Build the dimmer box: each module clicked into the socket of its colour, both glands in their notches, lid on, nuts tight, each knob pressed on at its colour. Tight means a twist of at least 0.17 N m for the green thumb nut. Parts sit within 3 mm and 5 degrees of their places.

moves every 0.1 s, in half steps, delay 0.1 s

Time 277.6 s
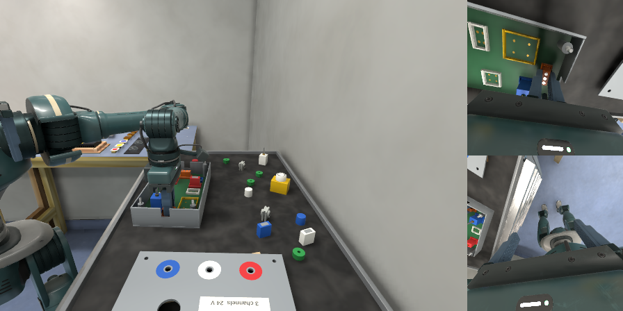C522 R404545336501600501432501426110e357503279 L467591377502600499500499400012e457549451

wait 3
L504506500
L502508502502502504510
L500506502502500502506
L498500500500500500500
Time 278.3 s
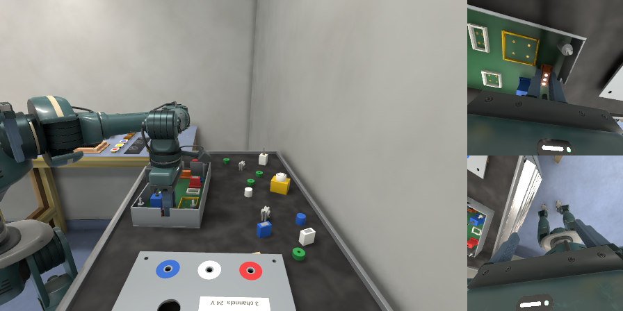C522 R405545336500600501432501426110e357503279 L467592377500600500500500400020e457550451

L498482498
L500466498
L504438498
L510418497500498500509
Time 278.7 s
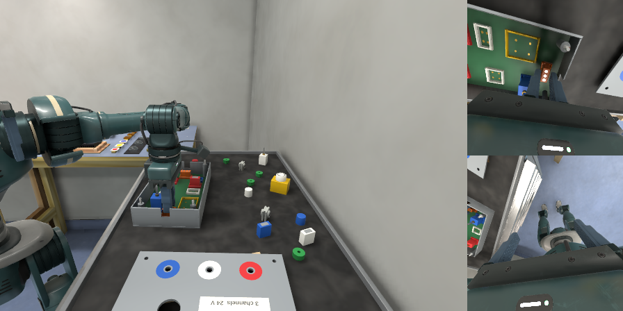C522 R405544336501600501432501426110e357503279 L467588377500600500500500400018e457549450

L542422490500490500500
L579442484500482500500
L607472476502478500500
L619492474502476500500
